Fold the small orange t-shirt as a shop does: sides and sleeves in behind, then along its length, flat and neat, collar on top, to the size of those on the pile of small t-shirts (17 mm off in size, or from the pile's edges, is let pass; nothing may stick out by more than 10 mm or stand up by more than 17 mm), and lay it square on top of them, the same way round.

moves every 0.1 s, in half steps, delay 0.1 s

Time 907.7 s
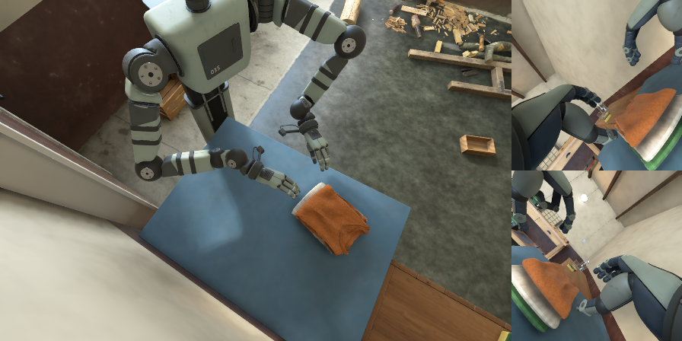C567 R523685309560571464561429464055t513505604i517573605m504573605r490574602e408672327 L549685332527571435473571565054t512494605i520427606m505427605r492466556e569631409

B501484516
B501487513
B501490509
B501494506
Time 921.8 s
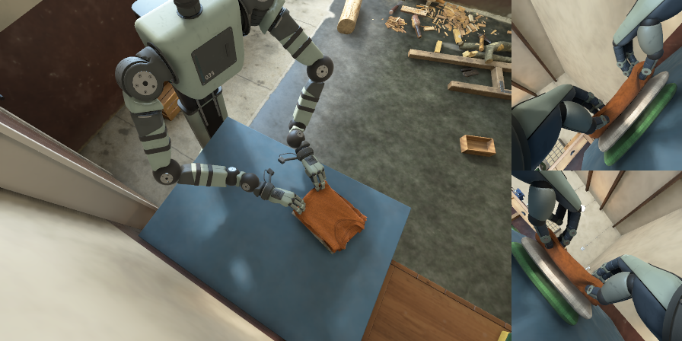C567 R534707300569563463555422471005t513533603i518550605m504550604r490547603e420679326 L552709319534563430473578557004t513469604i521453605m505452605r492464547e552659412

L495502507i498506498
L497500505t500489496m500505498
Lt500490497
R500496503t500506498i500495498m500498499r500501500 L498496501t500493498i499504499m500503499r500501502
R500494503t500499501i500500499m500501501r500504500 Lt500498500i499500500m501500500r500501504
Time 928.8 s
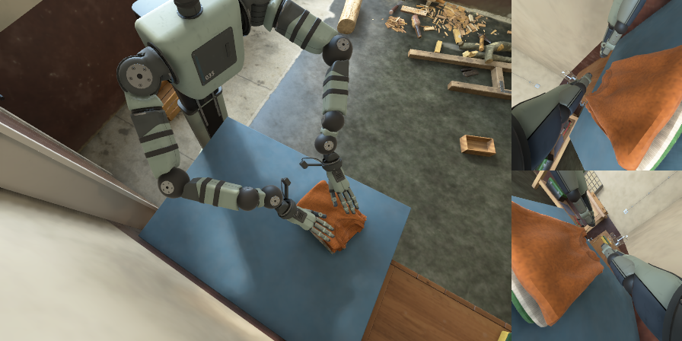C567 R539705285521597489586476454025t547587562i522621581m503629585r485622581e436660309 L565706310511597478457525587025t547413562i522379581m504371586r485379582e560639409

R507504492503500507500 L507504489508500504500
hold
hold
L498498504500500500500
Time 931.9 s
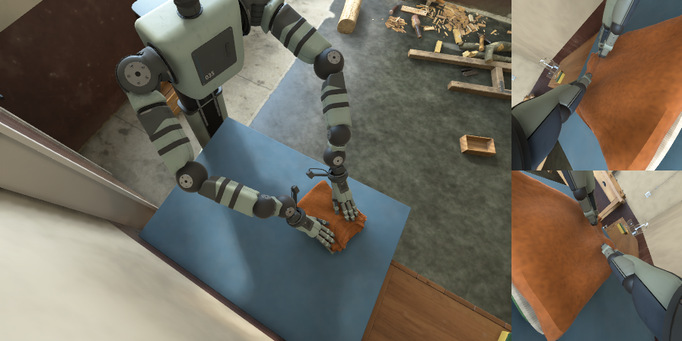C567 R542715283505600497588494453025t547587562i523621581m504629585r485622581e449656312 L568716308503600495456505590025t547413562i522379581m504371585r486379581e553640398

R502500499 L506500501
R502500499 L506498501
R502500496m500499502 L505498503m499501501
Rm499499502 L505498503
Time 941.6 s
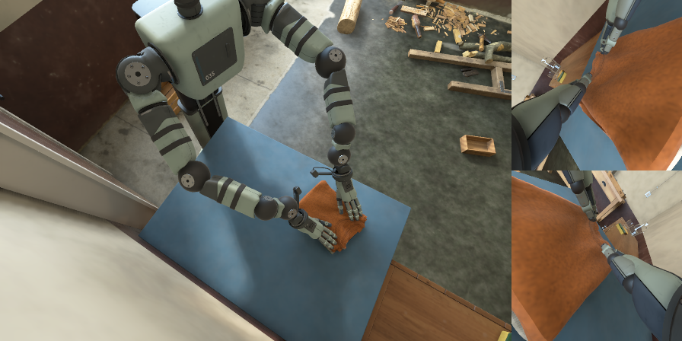C567 R543713281505600497588495453024t547587562i523620581m504626588r485622581e451655312 L571713308503600496456505590025t547413562i522379581m504372586r486379581e554638398

R497468503 L498472504
R497470503m500501498e502478490 L498470504
R491470505500500497500m500501499 L495470509497500500500e510496512
R485468510498500494500 L493468516493500498500
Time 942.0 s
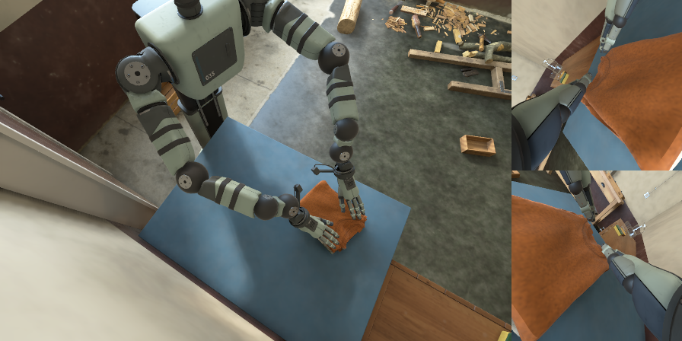C567 R543707281505600497588495453025t547587562i522620581m503628586r485622581e450652310 L571707309503600495456505590025t547413562i522379581m504371586r486379581e556635399

R474468516495500491500 L486470527491500495500
R466464522495500491500 L480464536491500495500
R454464526495500491500 L472464548491500495500
R447466530495500491500e436494477 L469464554491500495500
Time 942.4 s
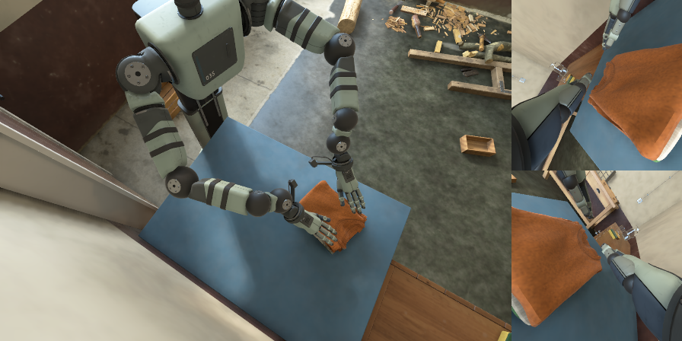C567 R539700284510599494588489453025t547587562i522620581m503629586r485622581e442653307 L569701313505599490456511589025t547413562i522379581m504371586r486379581e561633407

R443468531497500490500e432494480 L467468558491500495500
R443470531497500490500e433498487 L468470559490500498500
R444476532495500491500e437504495 L468474559490500498500
R447480530495500491500e439504498 L470480555492500496500
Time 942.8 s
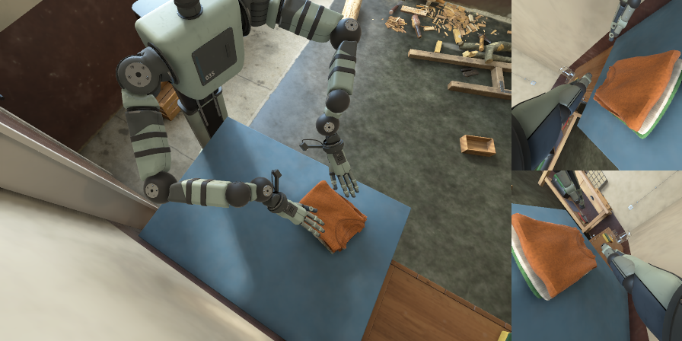C567 R527693289517598491587481454025t547587562i522620581m503629586r485622581e427653303 L563694324509598483457519588025t547413562i522379581m504371586r486379581e567631420

R451486529497500493500e443502500 L470488552492500496500
R452490526497500493500e446500503 L473492550492500496500
R451494529497500493500e444498504 L473494550492500496500
R449494529498500494500e443498505 L473496553495500497500
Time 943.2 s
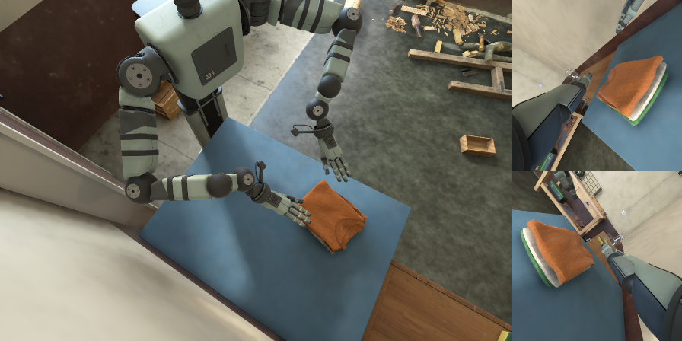C567 R517690295523597488585474454025t547587562i522620581m503629586r485622581e414653303 L557691335511597476457526587025t547413562i522379581m504371586r486379581e569631431

R450494530498500494500 L473494553495500497500
R450494527497500493500 L473494550493500498500
R453498528497500493500 L475496549492500496500e498512548
R456496525497500493500 L477498544492502496500e495514548
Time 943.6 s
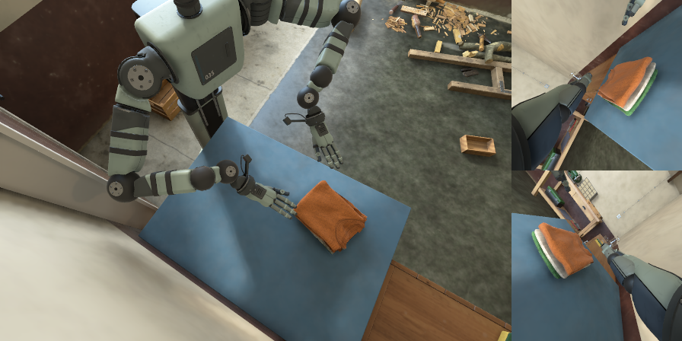C567 R507689301528595485584469455025t547587562i522620581m503629586r485622581e402652304 L552690345514595472458531585025t547413562i522379581m504371586r486379581e570632440

R464498522495500494500 L480498536492502496500e494514541
R468498518495500494500 L484498531493500498500e494514533
R479500512 L489498522496500498500
hold
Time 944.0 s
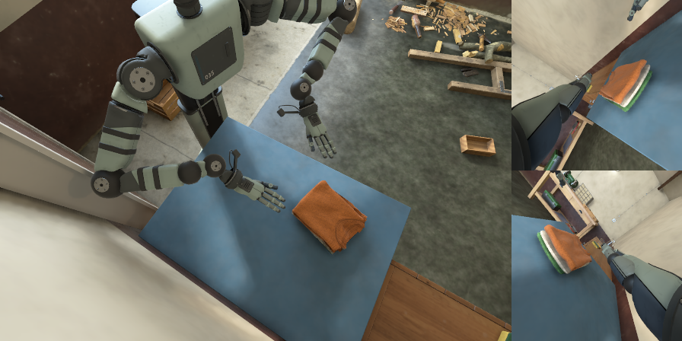C567 R500689305532593483582463456025t547587562i522620581m503629586r485622581e392650307 L547689353516593467459536584025t547413562i522379581m504371586r486379581e569635449

L496498501499500498500
hold
hold
L494498502
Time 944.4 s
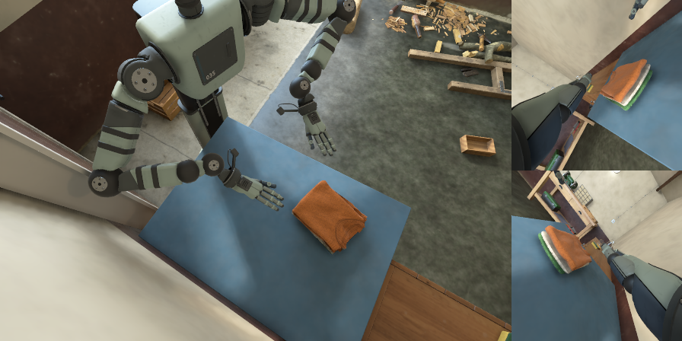C567 R499689306533593482582463456025t547587562i522620581m503629586r485622581e391650307 L548689354516593466459537583025t547413562i522379581m504371586r486379581e569636451

hold
Lt501500501i500501501
Lt512510506i499506506m500503503r500501501
Lt519532521i498512512m500512510r501506507
Lt507557534i496524519m500526516r502515513
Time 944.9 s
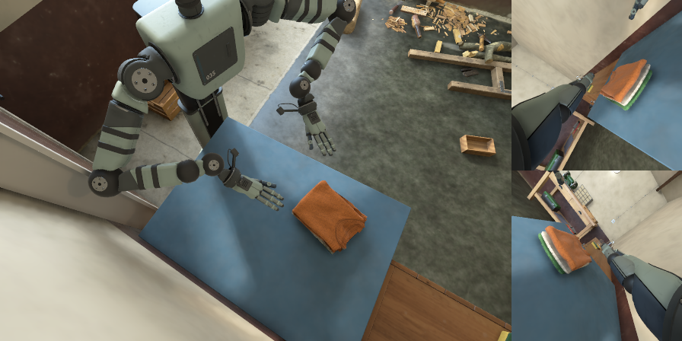C567 R499689306533593482582463456025t547587562i522620581m503629586r485622581e391650307 L548689354516593466459537583027t553418566i522383585m504373588r486379582e569636451

Lt475574537i496525517m500529515r503520515
Lt453565524m500526509r503522513
Lt458541508i499510504r502517508
Lt476523498
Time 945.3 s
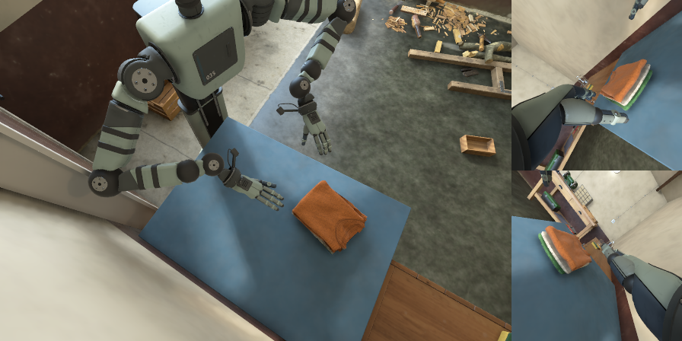C567 R499689306533593482582463456025t547587562i522620581m503629586r485622581e391650307 L548689354516593466459537583075t530495606i518408603m504406605r489403599e569636451

Lt489511497
hold
Rt501500500
Rt512490506i499495506m500497503 Lr500501500
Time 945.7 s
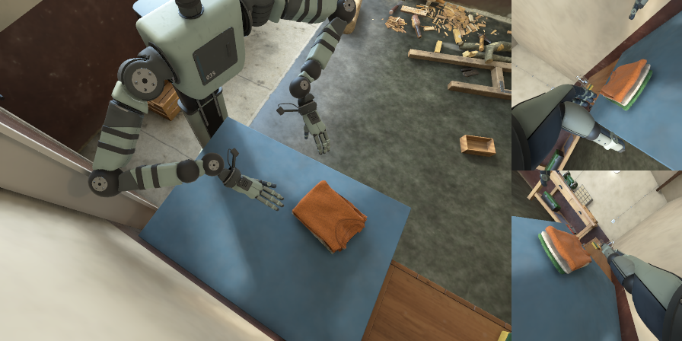C567 R499689306533593482582463456025t547587562i522620581m503629586r485622581e391650307 L548689354516593466459537583080t514510603i518411604m504410605r489409602e569636451

Rt519468521i497488513m500487511r501494506
Rt507443534i496475519m500473516r502482514
Rt475426537i496475517m500472515r503476517
Rt450431522i498482510m500475508r503475513
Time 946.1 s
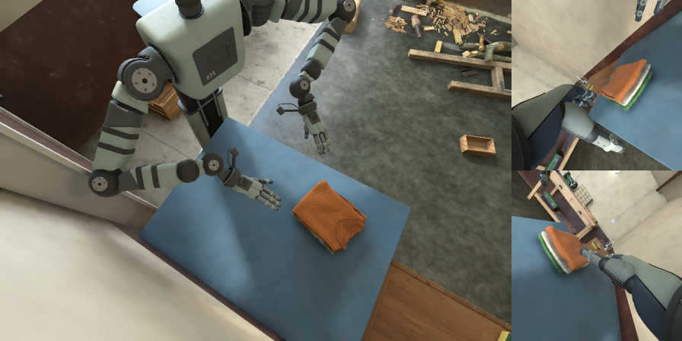C567 R499689306533593482582463456046t563547589i519602598m504609600r487610593e391650307 L548689354516593466459537583080t513510603i518411604m504410605r489410602e569636451

hold
Rt475478498
Rt490492498
Rt496497499
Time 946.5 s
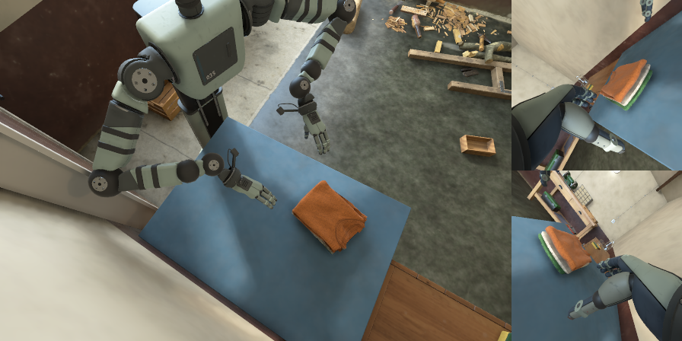C567 R499689306533593482582463456081t515491604i518590604m504590605r489591602e391650307 L548689354516593466459537583080t513510603i518411604m504410605r489410602e569636451

hold
hold
hold
hold
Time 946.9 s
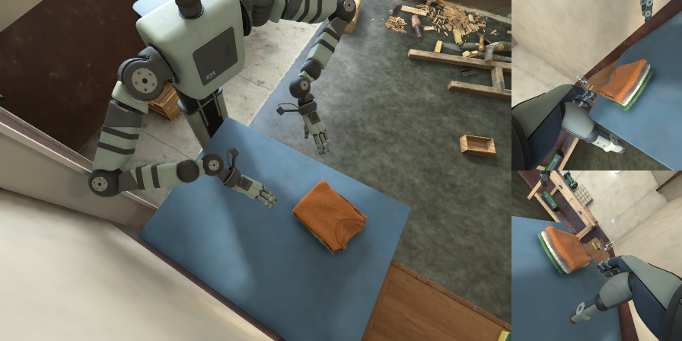C567 R499689306533593482582463456081t513490603i518590604m504590605r489590602e391650307 L548689354516593466459537583080t513510603i518411604m504410605r489410602e569636451

hold
hold
hold
hold
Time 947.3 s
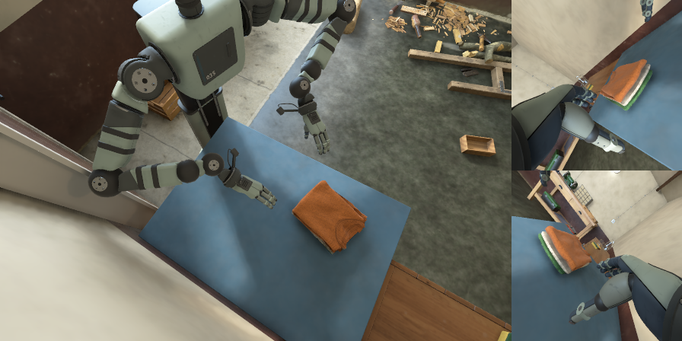C567 R499689306533593482582463456081t513490603i518590604m504590605r489590602e391650307 L548689354516593466459537583080t513510603i518411604m504410605r489410602e569636451

hold
hold
hold
hold
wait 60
done
